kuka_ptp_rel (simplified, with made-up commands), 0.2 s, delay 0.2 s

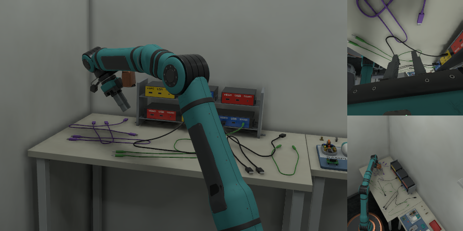R joints -51 27 70 -22 110 138, 603 550 136, 0 -57 -82, 100 1 0, 31. Camera -1082 0 565, 95 20 -25, 21 -98 4

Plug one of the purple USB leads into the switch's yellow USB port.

PTP_REL {A1 0.47, A2 0.66, A3 -0.12, A4 -0.15, A5 -0.69, A6 -0.21}
